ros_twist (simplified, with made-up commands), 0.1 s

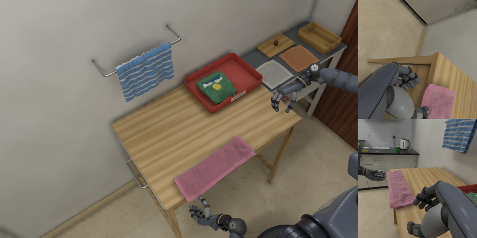R 557 -201 993, -37 48 -79, 51 82 26, 35, tips 15 22 124, 21 72 125, 4 72 125, -13 72 122, -28 74 110. L 443 346 828, 99 -7 -12, 3 -71 71, 49, tips 15 -15 124, 21 -79 125, 4 -79 126, -13 -79 122, -28 -82 110. Base. Camera 48 549 2099, 53 -24 -81, -50 -86 -8

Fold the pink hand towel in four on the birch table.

right_twist: {linear: {x: 0.000, y: 0.000, z: 0.000}, angular: {x: 0.00, y: 0.00, z: 0.00}}
right_gripper: {position: 0.035}
right_thumb: {thumb_x: 0.000, thumb_y: 0.000, thumb_z: 0.000}
right_index: {index_x: 0.000, index_y: 0.000, index_z: 0.000}
right_middle: {middle_x: 0.000, middle_y: 0.000, middle_z: 0.000}
right_ring: {ring_x: 0.000, ring_y: 0.000, ring_z: 0.000}
right_little: {little_x: 0.000, little_y: 0.000, little_z: 0.000}
left_twist: {linear: {x: 0.058, y: -0.007, z: -0.009}, angular: {x: 0.00, y: 0.00, z: 0.00}}
left_gripper: {position: 0.050}
left_thumb: {thumb_x: 0.000, thumb_y: 0.000, thumb_z: 0.000}
left_index: {index_x: 0.000, index_y: 0.000, index_z: 0.000}
left_middle: {middle_x: 0.000, middle_y: 0.000, middle_z: 0.000}
left_ring: {ring_x: 0.000, ring_y: 0.000, ring_z: 0.000}
left_little: {little_x: 0.000, little_y: 0.000, little_z: 0.000}
cmd_vel: {linear: {x: 0.000, y: 0.000}, angular: {z: 0.00}}
